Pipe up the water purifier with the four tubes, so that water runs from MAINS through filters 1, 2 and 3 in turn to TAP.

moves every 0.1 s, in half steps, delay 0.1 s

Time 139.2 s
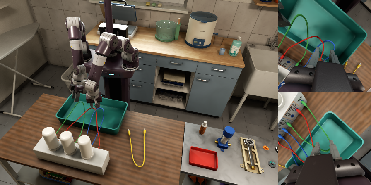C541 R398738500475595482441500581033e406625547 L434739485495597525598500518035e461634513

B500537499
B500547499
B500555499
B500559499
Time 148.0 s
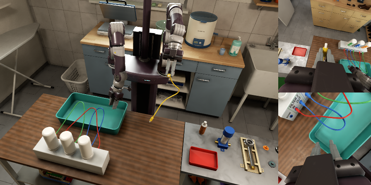C541 R463738483475595482442500582033e471625530 L540648448481571432404499526014e557605556

hold
hold
hold
hold
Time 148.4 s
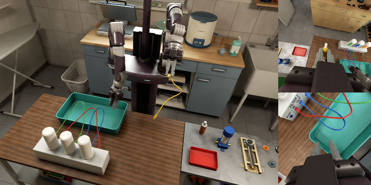C541 R463738483475595482442500582033e471625530 L540648448481571432404499526014e557605556

hold
hold
hold
hold
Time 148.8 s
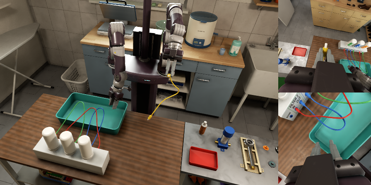C541 R463738483475595482442500582033e471625530 L540648448481571432404499526014e557605556

hold
hold
hold
hold
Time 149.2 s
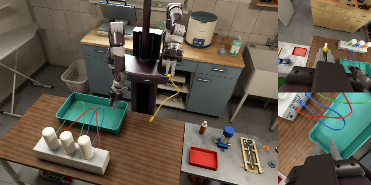C541 R463738483475595482442500582033e471625530 L540648448481571432404499526014e557605556

hold
hold
hold
hold
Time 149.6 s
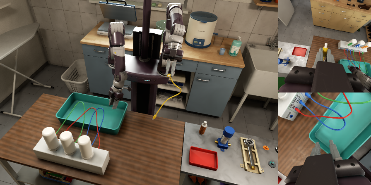C541 R463738483475595482442500582033e471625530 L540648448481571432404499526014e557605556

hold
hold
hold
hold
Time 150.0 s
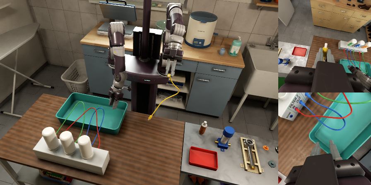C541 R463738483475595482442500582033e471625530 L540648448481571432404499526014e557605556

hold
hold
hold
hold
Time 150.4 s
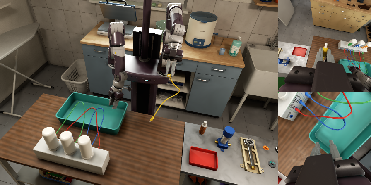C541 R463738483475595482442500582033e471625530 L540648448481571432404499526014e557605556

hold
hold
hold
hold
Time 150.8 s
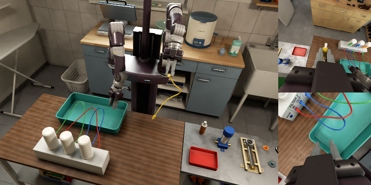C541 R463738483475595482442500582033e471625530 L540648448481571432404499526014e557605556

hold
hold
hold
hold
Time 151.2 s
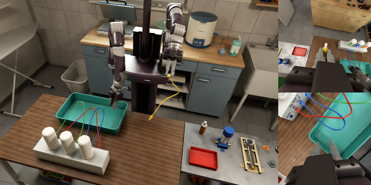C541 R463738483475595482442500582033e471625530 L540648448481571432404499526014e557605556

hold
hold
hold
hold
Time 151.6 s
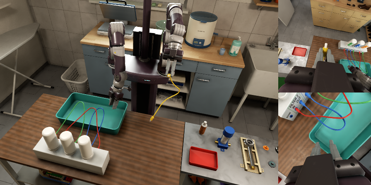C541 R463738483475595482442500582033e471625530 L540648448481571432404499526014e557605556

hold
hold
hold
hold
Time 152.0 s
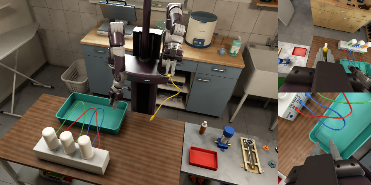C541 R463738483475595482442500582033e471625530 L540648448481571432404499526014e557605556

hold
hold
hold
hold
L501516502502498499500
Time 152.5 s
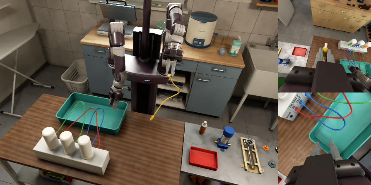C541 R463738483475595482442500582033e471625530 L540648448481571432404499526014e557605556

L505538501505498497500
L508562502510496497500
L511578503515496498500
L511588503519496496500
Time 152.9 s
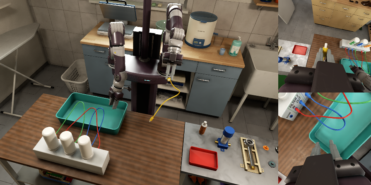C541 R463738483475595482442500582033e471625530 L542656447483574435403500524014e557605554

L512594505522496494500
L512596505523496496500
L512596505524496498500
L512594505525494495500
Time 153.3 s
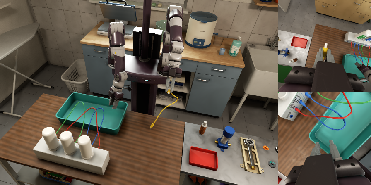C541 R463738483475595482442500582033e471625530 L544677448487584447402499522014e556605543

L513596506525494495500
L515594505523496496500
L517592506521496497500
L519592505520496498500
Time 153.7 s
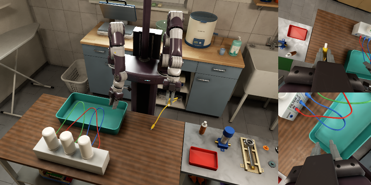C541 R463738483475595482442500582033e471625530 L548701448492594465402498517014e555609524

L522590506515496498500
L526588506513496499500
R504500502 L529586506512494500500
R520506498 L533586504509494499500e515538434
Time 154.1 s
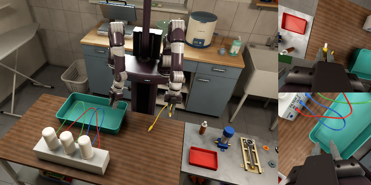C541 R463738483475595482442500582033e471625530 L552719449494597476401497515014e556615512

R540512493 L536586502503496498500e520542435
R569520488 L537586500499496498500e523546443
R592526484 L537582500495496499500e523550452
R606528480 L538582499490496499500
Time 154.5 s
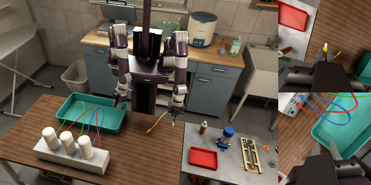C541 R472741481475595482442500582033e477627527 L560739449495598480401497511014e559624498

R614528481 L538582499489494497500
R614528481 L537576500
R614530481 L531568501495496499500
R613532479499500498500 L524554502496496498500
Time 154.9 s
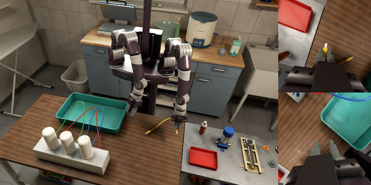C541 R500749475474595483442499582033e495640521 L569760448497597475400499507014e566644493

R611530480 L515536503499498498500
R606530480 L505516501
R593532481
R556534486 L499496503
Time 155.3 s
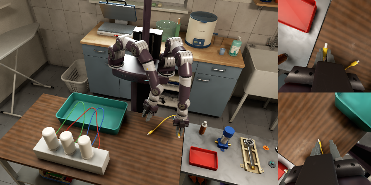C541 R524756470474595483443499582033e509654518 L572768448498597474400499506014e567649492

R520534491
R501522495
hold
R498498501
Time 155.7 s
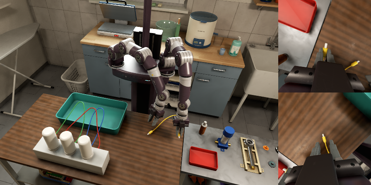C541 R529762468474595483442499582033e511659516 L572767448498597474400499506014e567649492

hold
hold
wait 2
R497498502
hold
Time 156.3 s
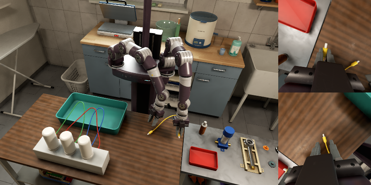C541 R529762468475595482442500582033e511659516 L572767448498597474400499506014e567649492

hold
hold
R502514503501498497500
R506532506501494497500
R506550506502490496500
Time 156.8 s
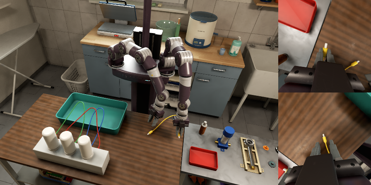C541 R529765468476595483441500581033e511662516 L572767448498597474400499506014e567649492

R507560505503488494500
R504562502502492496500
R497558499501496497500
R492552498
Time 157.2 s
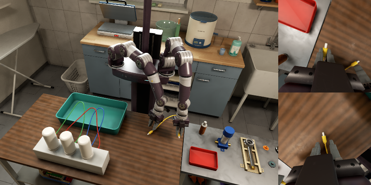C541 R531776469479596483436500577033e512669514 L572767448498597474400499506014e567649492

R491542496499498498500
R494526497
R495512499
hold
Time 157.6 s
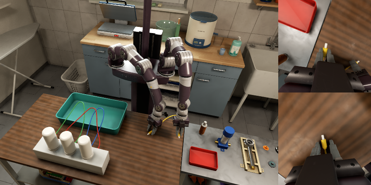C541 R529786467480597483435500576033e512677512 L572767448498597474400499506014e567649492

hold
hold
R498502501500500500467
hold
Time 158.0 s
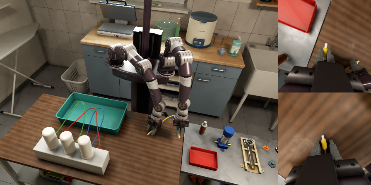C541 R529786467480597483435500576032e512678512 L572767448498597474400499506014e567649492

hold
hold
R497490502
R497470502
R494448501
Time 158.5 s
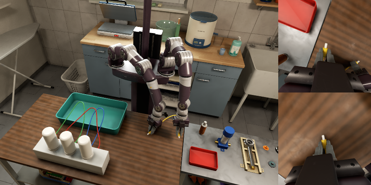C541 R529785467480597483435500576014e511675512 L572767448498597474400499506014e567649492

R489434504500498500500
R480428505501494502500 L496486505
R463426503501492502500 L495466503
R445428504501488502500 L480452505502502499500
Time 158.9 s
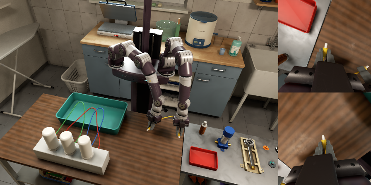C541 R527773467481597482433501575014e509665514 L572766448498597474400499506014e567648493

R433430504501482502500 L450444510506504499500
R429434504501480502500 L434442513509506499500
R433438504500484500500 L432446514510506501500
R436442505501484502500 L434448513513506502500
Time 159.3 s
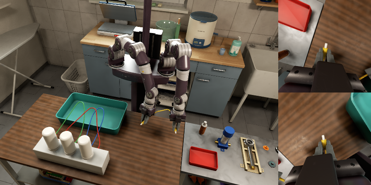C541 R512756468484597479424501565014e497644517 L561753450498598478400500509014e559631490

R433438504501482502500 L432444514513508499500
R427432505499482503500 L428438516512508497500
R422430506499480503500 L424434516512508497500
R422432506501480502500 L423434515510508497500
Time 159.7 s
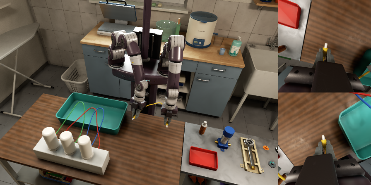C541 R497742468486596477415501553014e485631523 L546741453498599487401500515014e549623497

R424432505501480502500 L424434512505508497500
R426432504501480502500 L425434511502508499500
R426430504500480500500 L423434510494508501500
R424430505498480501500 L421434507484506505500
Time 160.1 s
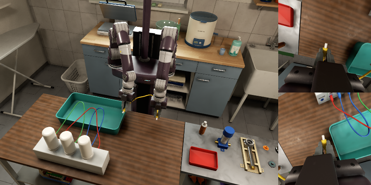C541 R480727469490596475408501539014e473620532 L530726455500599489402502520014e543617508

R427432505499482503500 L422434508481506507500
R429434504501484502500 L425436506481508507500
R445444504501488502500 L440448505487506505500
R462458501 L458462503
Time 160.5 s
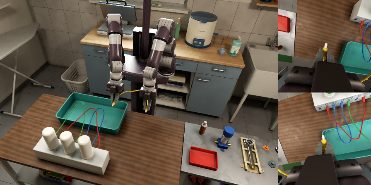C541 R466715470493596473404501528014e467615539 L515714457496597477403502525014e540612517

R481478499 L480480502
R496492500
L501498502
hold
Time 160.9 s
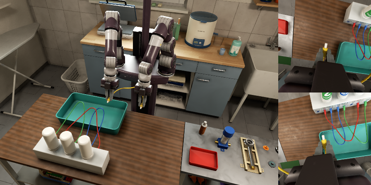C541 R461709470493596473403500526014e465613542 L509709457494597475403501525014e540611519

hold
hold
hold
B500497500
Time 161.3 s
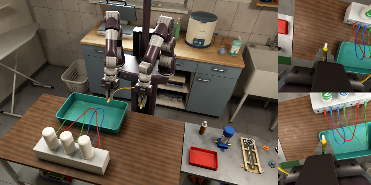C541 R461709470493596473403500526014e465613542 L509709457494597475403501525014e540611519

B500488500
B500475500
B499463500
B499453500
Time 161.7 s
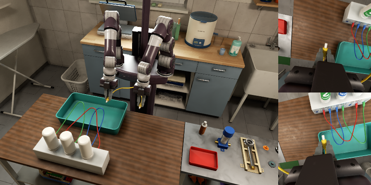C541 R458709471492596473403499526014e460613543 L506709458493597475403500525014e535611521

B499445500
B499440500
B498439500
R505498501500498500500 B499440500
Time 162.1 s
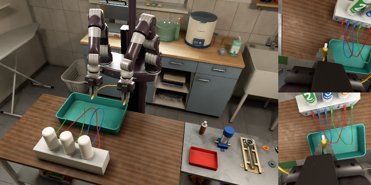C541 R433709478493596473403500526014e437613550 L481709465494597475403501526014e512611527

R502498503 B499444499
B499451499
B499460500
B499472500
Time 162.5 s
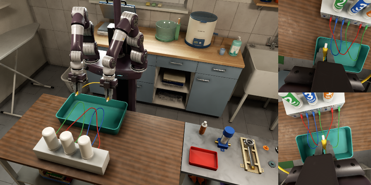C541 R406709486494596473403501525014e409613558 L454709472495597475403501526014e484611535

B500485500
hold
hold
hold
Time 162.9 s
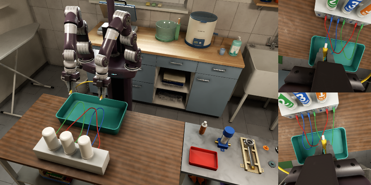C541 R402709487493596473403501525014e405613559 L450709474494597475403501525014e481611536

hold
hold
hold
hold
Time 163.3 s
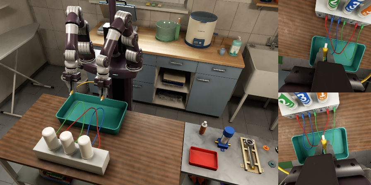C541 R402709487493596473403500525014e405613559 L450709474494597475403501526014e480611536

R503498501
hold
hold
hold
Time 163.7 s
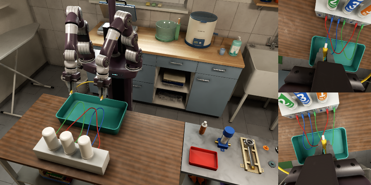C541 R402709487493596473403500525014e405613559 L450709474494597475403501526014e480611536

R497518490 L488496486
R493542476 L474494467498502501500
R491568461 L458502443492506502500
R490586450 L444510426484512505500
